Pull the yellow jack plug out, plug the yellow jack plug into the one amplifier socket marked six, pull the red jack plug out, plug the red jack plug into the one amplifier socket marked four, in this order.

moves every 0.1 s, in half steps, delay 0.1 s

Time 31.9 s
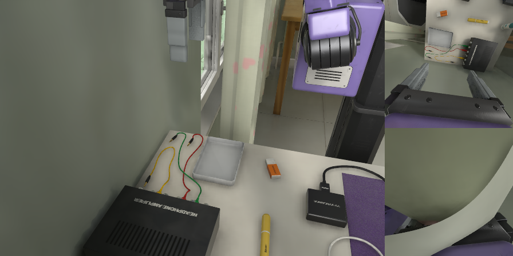C535 R529543469464540415410511543094e583518592 L495548383500600500472500404094e557494440

hold
L501502499
L506508497499500496500
L513520490497498489500e494500494
L523534483493498479500e490500487
L534550475487498470500e487500482
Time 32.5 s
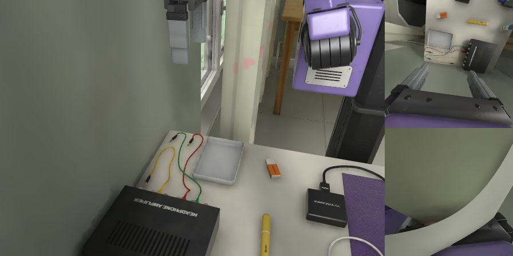C535 R529543469464540415410511543094e583518592 L496549382503600499472500404094e557494440

L545564466483498460500e482500479
L555574459479500453500e477500475
L562578452473504448500e472502469
L566580445467508442500e469504463
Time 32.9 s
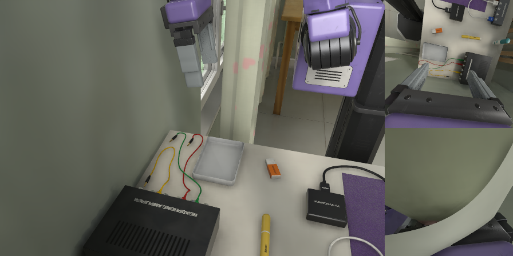C535 R529543469464540415410512543094e583518592 L503559377523597491473498404094e554494437

L566578439462516439500e466506460
L562572435458526438500e465506456
L554568432456536439500e463508455
L537562432455546443500e460510452
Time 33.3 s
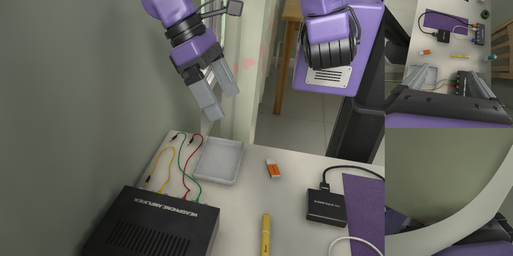C535 R529543469464540415410512543094e583518592 L513571368550582471463490407094e549494431

L515560434456556448500e460514449
L491560438459566456500e462516448
L469564449463576463500e462520448
L445568465472584472500e465520448
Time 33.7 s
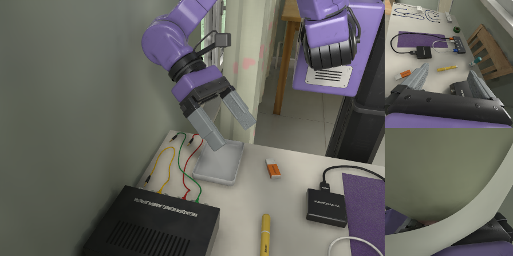C535 R529543469464540415410512543094e583518592 L516580358557557440436485425094e543496423

L426574483479588479500e466522449
L412580506487590487500e470522451
L405584527496590493500e472522452
L405586547504586499500e477522455
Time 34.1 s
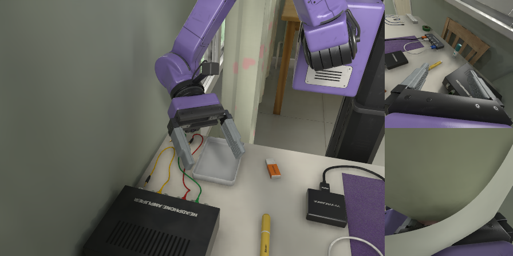C535 R529543469464540415410512543094e583518592 L508589355535543417411487456094e538499415

L408582564508582503500e479520456
L417578575514576506500e483520460
L428568581516568507500e486518463
L439560581517558506500e489516469
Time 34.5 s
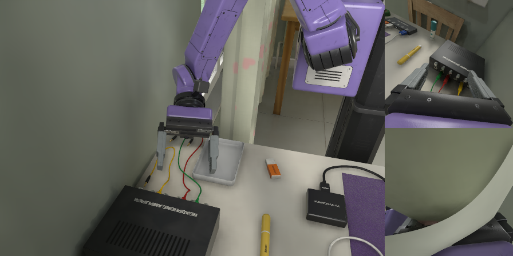C535 R529543469464540415410512543094e583518592 L494602362497545411401488497094e534503409

L452548574517548506500e491514475
L462536561516538504500e494510480
L475524545511526503500e497506483
L486514528
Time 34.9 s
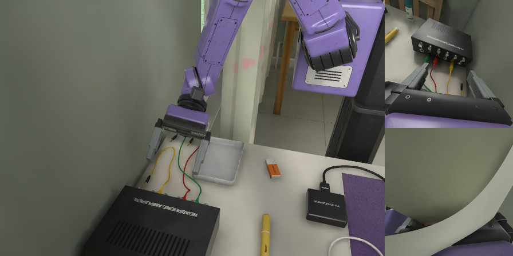C535 R529543469464540415410512543094e583518592 L485610374471552420404484525094e532505405

L494508514504508501500
hold
hold
hold
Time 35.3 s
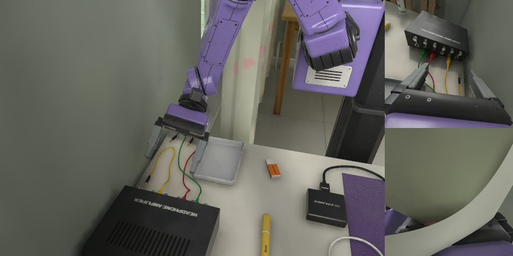C535 R529543469464540415410512543094e583518592 L483612377466554423406483529094e532506404

hold
L496504493500500500460
L493508482503500500460
L486518463507502499460
L479528448508502497463
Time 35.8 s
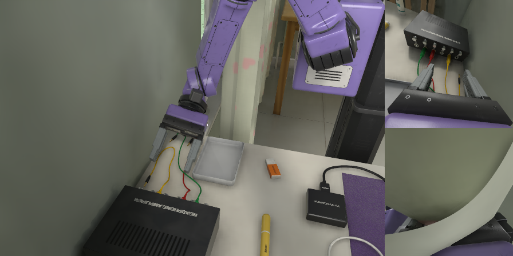C535 R529543469464540415410512543094e583518592 L483612376466554423406483529055e532506403

L476532439511504497500e506522441
L474534438511504497500e506524441
L477532443e503524446
L480528452506502497500
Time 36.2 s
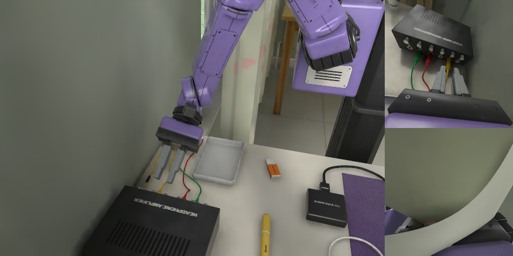C535 R529543469464540415410512543094e583518592 L480617368466558426406482529018e532509395

L486524463
L487520473
L491514483
hold
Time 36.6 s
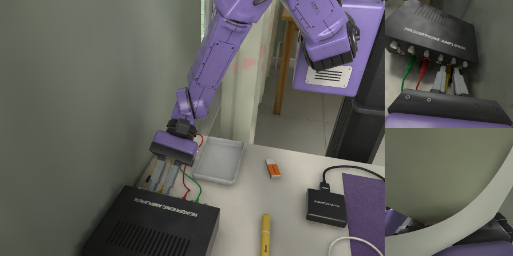C535 R529543469464540415410512543094e583518592 L477620362466561428406483530018e532512391

L499504496
hold
hold
L500500500500500500482
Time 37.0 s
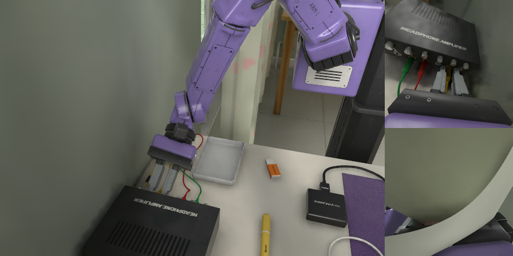C535 R529543469464540415410512543094e583518592 L477622360466561428406483530018e531513390

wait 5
L501500504501500501500
L503500508503502500500
L504500513
L507500518
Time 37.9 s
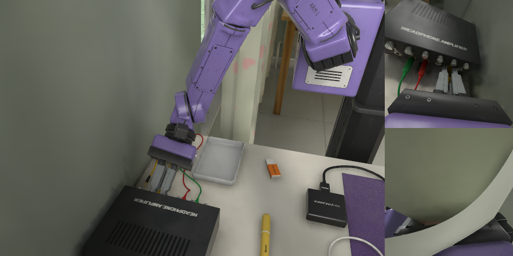C535 R529543469464540415410512543094e583518592 L477622360466561428406483530011e531513390

L507500524
L509500528
L511500534
L513500535500500500500e496498510
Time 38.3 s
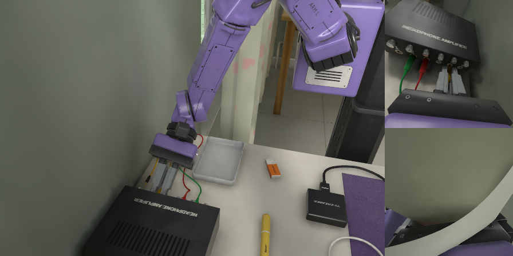C535 R529543468464540415410511543094e583518592 L477622361466561428406483530011e531513391

L513500535
L510500530
L506500520
L504500513
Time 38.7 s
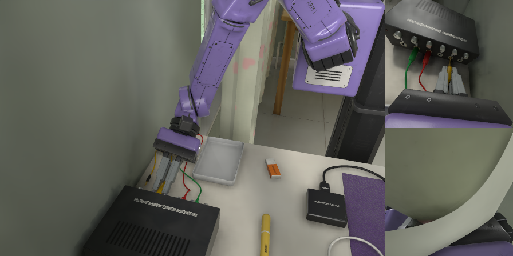C535 R529543469464540415411512543094e583518592 L479622367466561428406483530011e530512393

hold
hold
hold
hold
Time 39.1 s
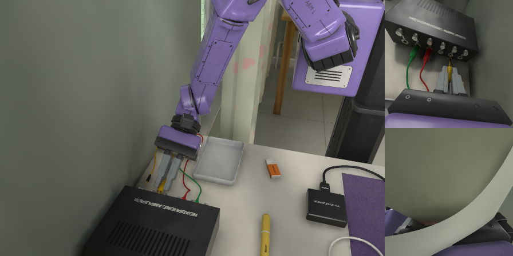C535 R529543469464540415410512543094e583518592 L479622368466561428406483530011e530512394

L494500503
L489500506499498501500
L476500510
L469500511
L466500509500500500500
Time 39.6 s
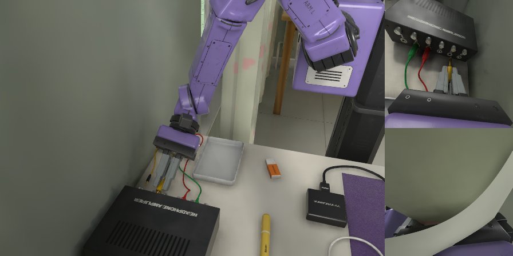C535 R529543469464540415410512543094e583518592 L478622369466561428406483530011e529512394

L470500504
L477498494e497508492
L483498486
L487500476
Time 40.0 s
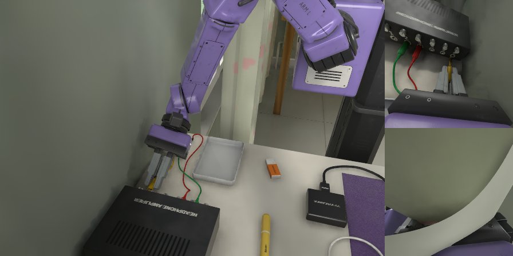C535 R529543469464540415410512543094e583518592 L473622370466560428406483529011e527514395

L487502467
L489502463
L489502460
L489502463
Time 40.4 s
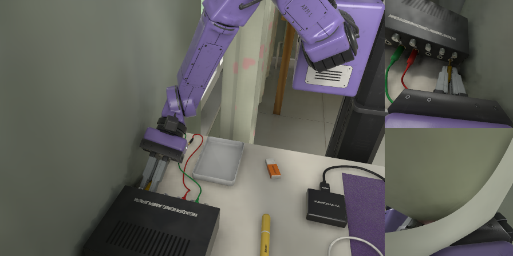C535 R529543469464540415410512543094e583518592 L471622366466561428406483530011e527515393

L490502467
L490502470e504508484
L491502477
hold
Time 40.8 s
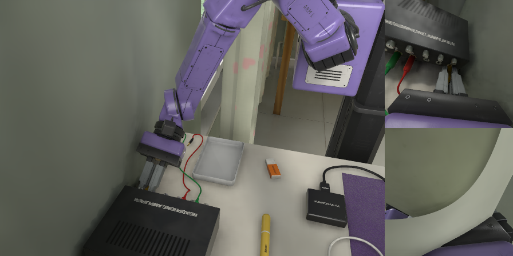C535 R529543469464539415410512543094e583518592 L470622362466561428406483530011e528515391

L496502487
L497500494
L501500501
L501500504
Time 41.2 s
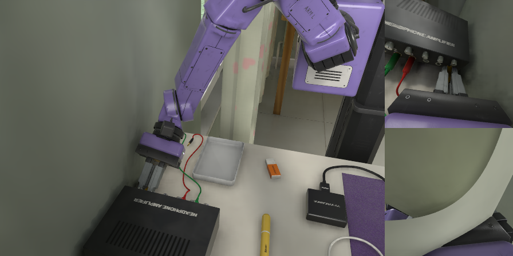C535 R529543469464539415410512543094e583518592 L470622362466561428406483529011e528515390

hold
L503500503
hold
hold
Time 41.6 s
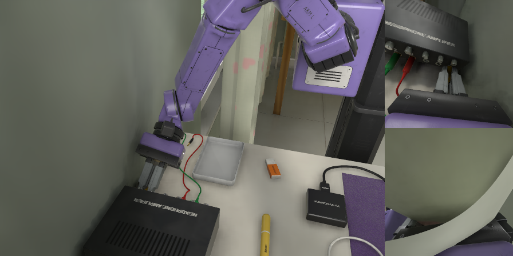C535 R529543469465540415410512543094e583518592 L470622362466560428406482530011e528515391

L501500501500500500514
L501500501500500500508
hold
L500498500
L504490504
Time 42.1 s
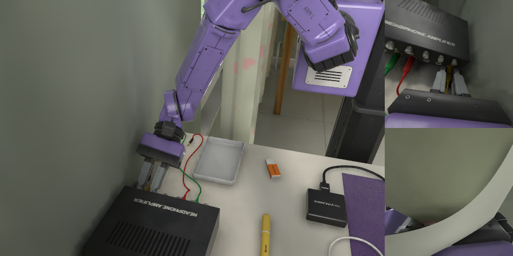C535 R529543469464540415410512543094e583518592 L470622362466560428406482530019e528515391

L508480511
L520464523
L535452530e537458511
L562456520e548452511
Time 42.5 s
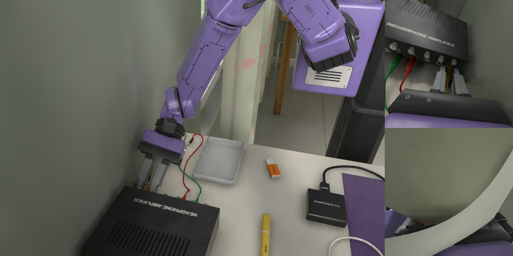C535 R529543469464540415410512543094e583518592 L471620363466560428406482530019e529513392

L591470503e547448530
L606488484e540450551
L607498477e526456565
L582504477e511472557
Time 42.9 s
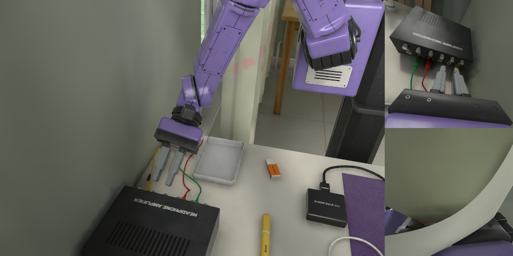C535 R529543469464540415410512543094e583518592 L480615366466560428406482530019e536506396

L551506480e499486544
L524508484e490496533
L510508487e486500528
Le486500528
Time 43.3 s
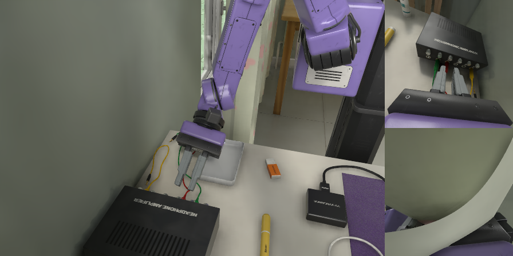C535 R529543469464540415410512543094e583518592 L492615363465560428406482530019e537502403

hold
L501502499e492500520
L501500499
hold
